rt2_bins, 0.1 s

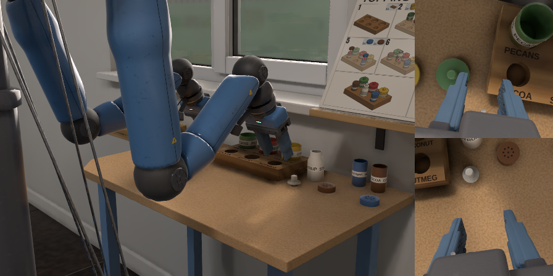R 496 -178 120, 47 1 -88, 2 -100 0, 48. L 597 161 92, 50 -1 -86, 0 -100 1, 39. Base. Camera -406 -889 447, 66 70 -25, 73 -69 -1

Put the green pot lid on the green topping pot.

0 128 128 128 128 128 128 124 126 139 125 127 130 128 148 128 128 128
